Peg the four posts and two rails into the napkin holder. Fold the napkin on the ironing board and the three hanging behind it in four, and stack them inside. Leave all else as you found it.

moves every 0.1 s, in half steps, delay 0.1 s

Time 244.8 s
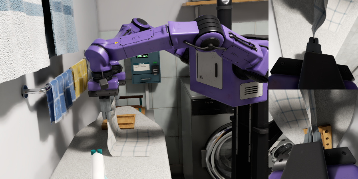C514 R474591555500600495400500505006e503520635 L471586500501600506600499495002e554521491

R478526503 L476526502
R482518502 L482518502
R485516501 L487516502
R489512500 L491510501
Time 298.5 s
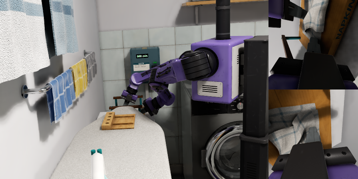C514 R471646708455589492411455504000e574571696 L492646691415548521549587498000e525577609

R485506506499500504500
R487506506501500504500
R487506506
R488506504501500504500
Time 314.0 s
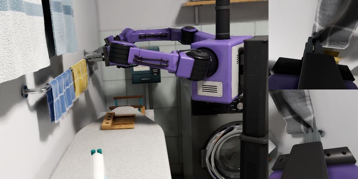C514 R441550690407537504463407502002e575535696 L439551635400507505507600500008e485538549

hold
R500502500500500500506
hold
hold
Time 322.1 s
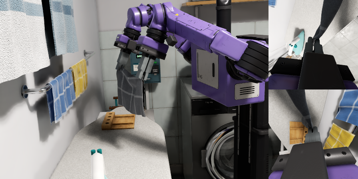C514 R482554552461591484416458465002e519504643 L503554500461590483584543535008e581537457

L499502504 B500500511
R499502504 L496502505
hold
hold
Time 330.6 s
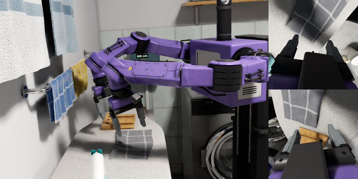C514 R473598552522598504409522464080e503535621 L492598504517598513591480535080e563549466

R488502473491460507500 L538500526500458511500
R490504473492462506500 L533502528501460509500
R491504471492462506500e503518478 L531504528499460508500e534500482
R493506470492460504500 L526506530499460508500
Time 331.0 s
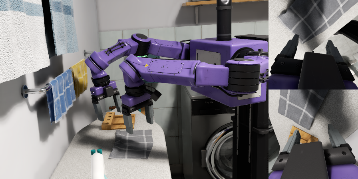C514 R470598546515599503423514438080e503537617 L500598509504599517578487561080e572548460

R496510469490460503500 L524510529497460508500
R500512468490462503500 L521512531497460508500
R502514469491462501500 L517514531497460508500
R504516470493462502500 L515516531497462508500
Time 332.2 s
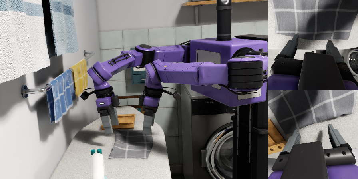C514 R473607530514599500484502401080e508549603 L506607525481598504516499599080e572547460

R511518487498480499500 L494518511499480502500
R506510496
L499504504
hold
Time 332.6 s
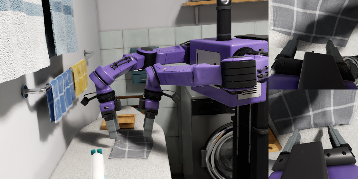C514 R475610528514599500498500400080e510551600 L505610527479598501502500600080e569547462

R500502500
hold
R500504500 L500504500
R500512500 L503512499
R499522502500502500500 L503522497498502499500
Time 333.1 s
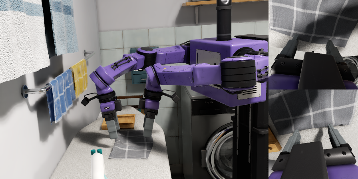C514 R475610528514599500498500400080e510551600 L505610527479598501502500600080e569546462

R499528502500504500500 L506528496498504499500
R499528502500506500500 L504528495500506500500
R499528502 L506528496
R499528502500504500500 L506528496500504500500
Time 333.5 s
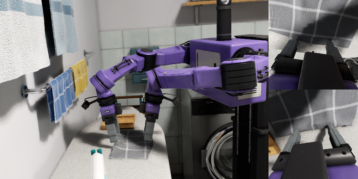C514 R475614528514599500496500400080e510553600 L506614527480598501504500600080e569548462

R499524502 L505524498
R500518500 L501518498
R500514500 L500514500e500512500
R500512500 L500514500
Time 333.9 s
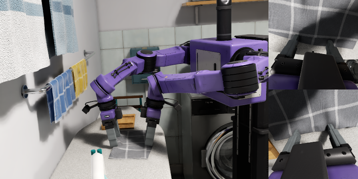C514 R475618528514599500494500400080e510554600 L506618526480598501506500600080e570550461

R502512501 L500514500
R500512500 L500512500
hold
hold
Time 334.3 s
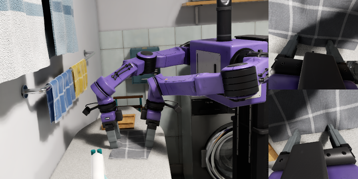C514 R475620528514599500494500400080e510556600 L506620526479598501506500600080e570552461

hold
R498508499498500499494 L498510499500500500493
R498508499498500499490 L497510501500500500490
R498508499500500500490 L498510499500500500494
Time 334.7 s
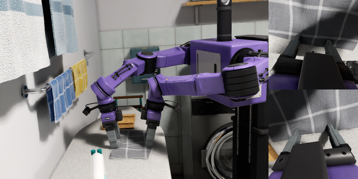C514 R475620528514599499494500400070e510556600 L506620526479598502506500600071e570552461

R501508498500500500492 L500510500500500500490
R499508497 L499510497
R499508497498500499494 L499510497498500499495
hold
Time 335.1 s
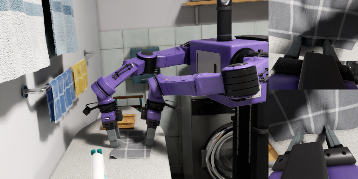C514 R475620529513599500494500400056e510556600 L506620526479598502506500600057e570552461

R501508498499500497493 L499510497498500499493
R499508497
R499508497498500499494 L497510497500500500494
L499510497
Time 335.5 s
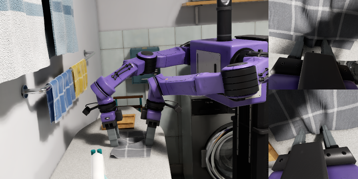C514 R475620529514599500494500400044e510556600 L506620526479598501506500600044e570552461

R501508496
hold
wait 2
R499508496501500498495 L499510497498500499494
R499508497501500498490 L499510497498500499490
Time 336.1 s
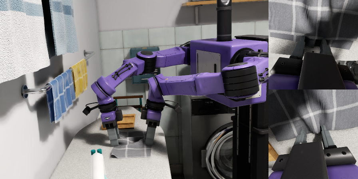C514 R475620529513599499494500400044e509555601 L506620526479598502506500600044e570552461

hold
R501508498498500499494 L499510496500500500493
R499508497
R499508497498500499494 L497510497500500500494
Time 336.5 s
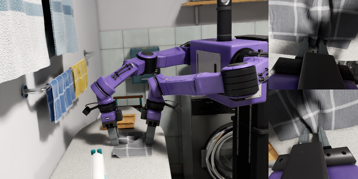C514 R475620529514599500494501400028e510556600 L506620526479598501506500600028e570552461

L499510496
R501508496500500500495 L499510496498500499494
R499508496
R499508496498500499494 L499510497499500497494
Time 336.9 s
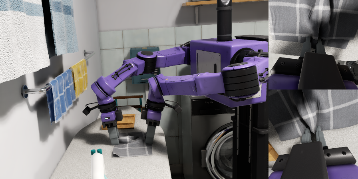C514 R475620529514599499494500400018e510555601 L506620526479598502506500600017e570552461

hold
hold
R501508496
R501508496501500498494 L499510496500500500494
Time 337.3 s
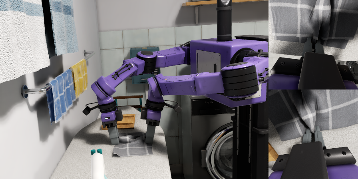C514 R475620529513599499494500400012e509555601 L506620526479598501506500600012e570551461

R501508498501500498494 L499510496500500500494
L501510498
hold
hold
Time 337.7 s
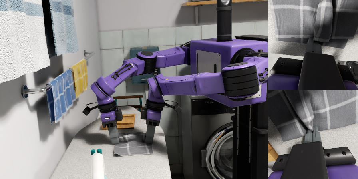C514 R475620529514599500494500400004e510556600 L506620526479598502506500600003e570551461

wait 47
R499506497500502500500 L501506498498502499500
R499502497 L501504498498504499500
R501496498500502500500 L501496498
R501488498 L500490500
R500480500 L500480500
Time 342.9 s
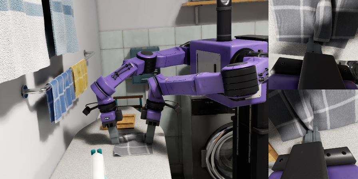C514 R475620528514599499493500400004e510555601 L506620526479598501507501600003e570551461

R500474500 L499476502
R500472500 L500470500
R500468500 L500470500
R499468502 L500468500e506490496
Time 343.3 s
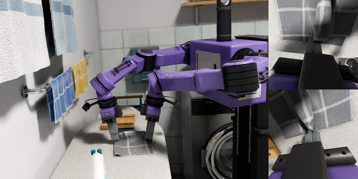C514 R475615528514599499493500400004e509553601 L506615526479598501508501600003e570549461

R499466502e497488508 L500466500
R499462502 L500464500
R499460502500502500500 L499460502
R501456503 L499456502500502500500
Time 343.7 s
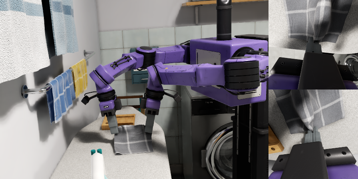C514 R475608528514599499493500400004e509550602 L506608526479598501508500600003e571547461

R501452503 L501452503
R501448504 L501448503
R501444504499502502500 L499444504
R500444506 L499444504500502500500e500476506
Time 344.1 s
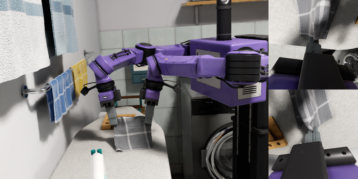C514 R475599529514599499492500400004e509545603 L506599526479598501509500600003e572542461

R500446506 L499446504e501482504
R500454506 L501456504e501482504
R501466504502502501500 L501466504
R499482502 L499480502
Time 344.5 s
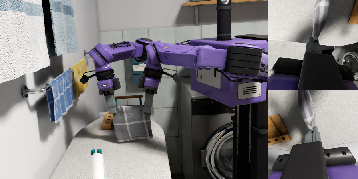C514 R475589530513599499491500400004e509540604 L506589527479598502510500600003e572538462

R499494502
hold
hold
hold
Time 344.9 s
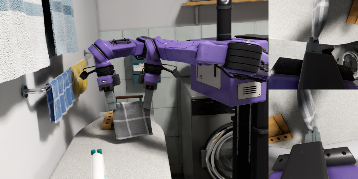C514 R475586530512599499490500400004e510539603 L506586527479598502509500600003e572536462

hold
hold
hold
hold
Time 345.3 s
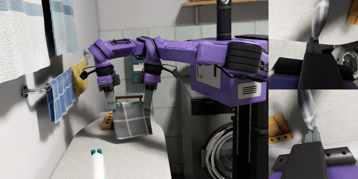C514 R475586530512599499490501400004e510539603 L506586527479598502509500600003e572536462

hold
hold
hold
hold
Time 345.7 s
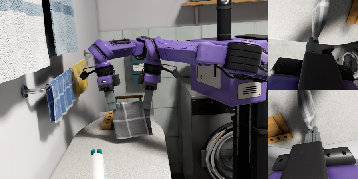C514 R475586530512599499490501400004e510539603 L506586527479598502509500600003e572536462

hold
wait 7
R500492511499504502500 L500492506500504500500
R500482523499508502500 L499482515500510500500
R500468542499514502500 L499468527500516500500
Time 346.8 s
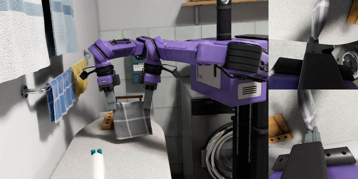C514 R475586530512599499490500401004e509539604 L506586527479598502510500600003e572536462

R501460558499518502500 L498460537500520500500
R501458570499524502500e476464587 L495458545500524500500
R504462580500528500500 L496462549500526500500
R507470585501530498500 L496472554500530500500e467492527
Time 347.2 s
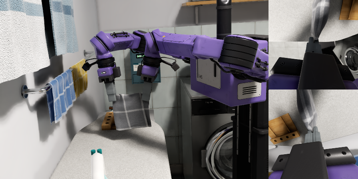C514 R475579540510599497479500402004e505532617 L505579533479598504522500598003e569532465

R507478589501532498500 L494480555500532500500
R510484594501534498500 L494486559500534500500
R510488599503536499500 L494490561500536500500
R513490598503536499500e509482601 L494492561500536500500
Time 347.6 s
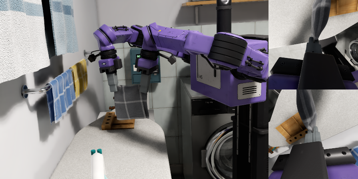C514 R476574556509599495460499408004e503526636 L504574543481598508541500591003e563531470

R513494591501536498500 L492494559500536500500
R511498578500530500500 L494496549502530501500e469510529
R509500560501524498500 L495500539502524501500
R505502534503514499500 L497502522
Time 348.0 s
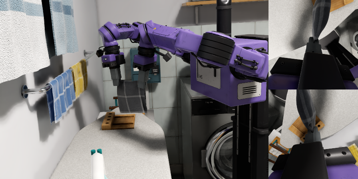C514 R478573572508599493441499420004e505524654 L503573554483598512560501580003e556531477

R502502513 L499502508500506500500
hold
hold
hold
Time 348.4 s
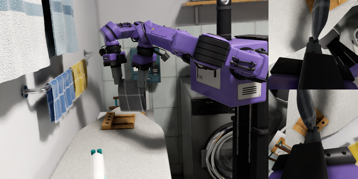C514 R479573577508599493436500423004e506524658 L503573557484598513565500576003e555532478

L500502500
hold
hold
hold
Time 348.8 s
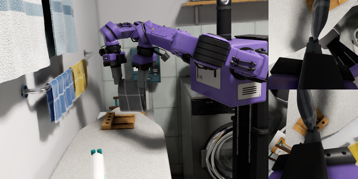C514 R479573577508599493436500423004e506524658 L503573557484598513565500576003e555532478

hold
B500500494
B500500485
B500500473
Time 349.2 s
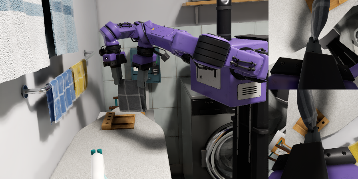C514 R479573577508599494436500424004e506524658 L503573557484598513565500576003e554532478

R501502504 L499502504 B500500463
B500500453
L499502504500500500495 B500500445
B500500438
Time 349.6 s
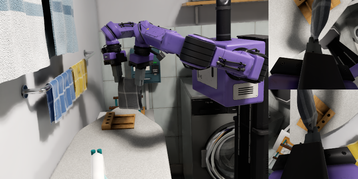C514 R478573588508599493430500429004e514524668 L500573565485598515571500570003e543532484

R501500503 B500500431
B500500426
R501502503500502500500 B500500421
B500500419
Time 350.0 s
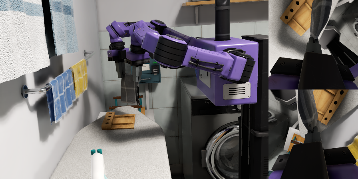C514 R481573615506599491416500446004e532524685 L498573589489598518584500554002e524532499

L502502501 B500500417
B500500418
B500500419
B500500422
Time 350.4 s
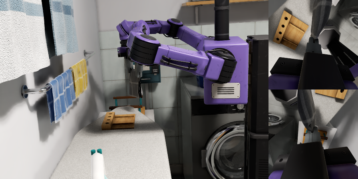C514 R492573644504599490405500468004e557524699 L501573615493598520595500532002e505532521

B500500426
B500500432
B500500439
B500500447
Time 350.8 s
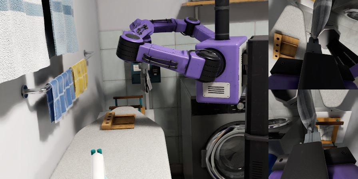C514 R507573668501599490401500490004e583524707 L510573637498598521599500510002e493532544

B500500456
R499502497 B500500465
L499502497 B500500475
B500500485
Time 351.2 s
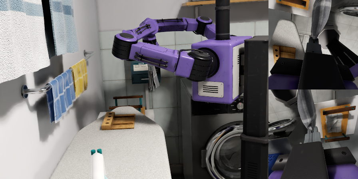C514 R518573679500599489400500502004e599524709 L517573648500598521600500498002e488532560

R497502497500498500500 L497502497
hold
L499502497
hold
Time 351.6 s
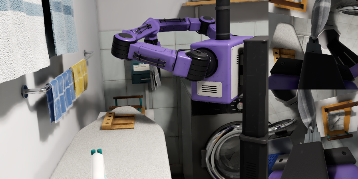C514 R521573682500599489400500506004e602524709 L519573651501598521600500494002e487532562

hold
hold
hold
hold
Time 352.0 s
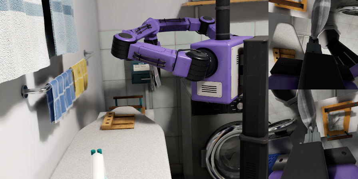C514 R521573682500599489400500505004e602524709 L519573651501598521600500494002e487532562

hold
hold
hold
hold
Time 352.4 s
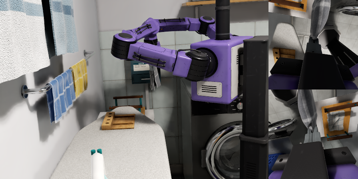C514 R521573682500599489400500505004e602524709 L519573651501598521600500494002e487532562

hold
hold
hold
hold
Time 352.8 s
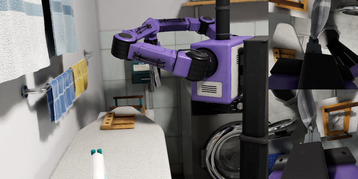C514 R521573682500599489400500505004e602524709 L519573651501598521600500494002e487532562

R491504514501500503500 L491504514499500502500
R481506529500500506500 L482506528500500506500
R468510548500500511500 L468510548499500510500
R457514561502500513500 L458514560500500513500e513504549
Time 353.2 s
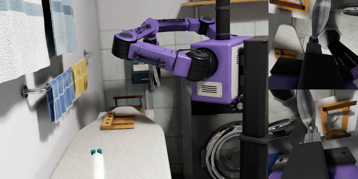C514 R518573685498599489400498505004e602524709 L517573654499598521600502494002e488532564

R450520570501500515500 L450518570499498515500e514512556
R444524570500500517500 L445524572500498517500
R442526569502500520500 L442528569500500519500
R441528566502500520500e480536504 L439530566499500521500
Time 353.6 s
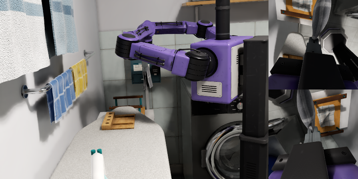C514 R509576697488599490401489505004e600529710 L508576666490598519599511495002e491533574

R440530562504500520500e478538503 L440530562501500522500
R437532559501500522500 L437532559501500522500
R434536555503500522500 L434534555500500523500e522524548
R431540552503500522500 L434538551498498523500e524526546
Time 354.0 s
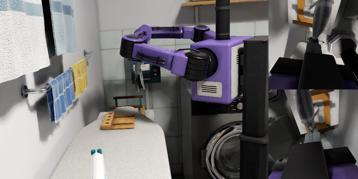C514 R498582709476597490403477505004e595535711 L496582678478596519597523495002e495536584

R429544547502500524500 L430544550500498523500e524530546
R427548547502502526500 L429550547500498525500e527530545
R427552545502502526500 L427554545500500525500e526536541
R429554539502500526500 L431556540500500525500
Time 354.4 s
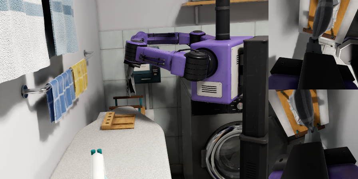C514 R485590718463592491407463505004e589543709 L484590687464592517593537496002e499541592

R437554529502500524500 L438556531500500525500
R446554521502500524500 L446554521500500523500
R453552513503500522500 L455552514500500523500
R458552511503500522500 L458550511501500522500
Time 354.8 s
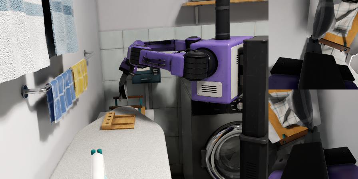C514 R474599723450586491413450504004e583550706 L472599692451586516586550495002e504548599

R462550506503500522500 L463552508501498522500
R466550507502502520500 L466550507500498519500
R471548505502502520500 L473550505500500517500
R476544502500500517500 L479544505501500515500
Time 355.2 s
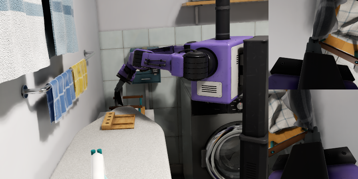C514 R467608725440579492420440504004e581557704 L466608694440579515579561496002e507552602

R485536501502500513500 L485538501500500513500e509526505
R489528500501500509500 L491528501500500511500
R496518501
hold
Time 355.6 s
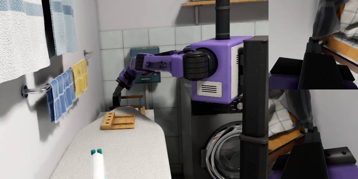C514 R465615725434575493425434504004e580562703 L463615694435574516575567496002e509557604

R501502498499500502500 L500502500
hold
hold
hold
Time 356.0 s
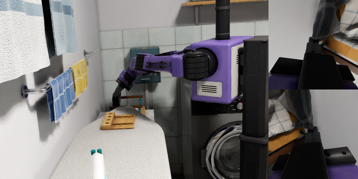C514 R465615725433574493426433504004e580563703 L463615694434574516574567496002e509558604

hold
hold
hold
hold
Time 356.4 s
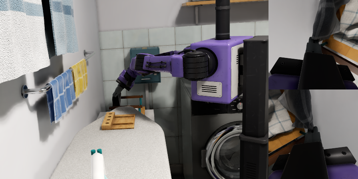C514 R465615725433574493426433504004e581563703 L463615694434574516574567496002e509558604

hold
hold
hold
hold
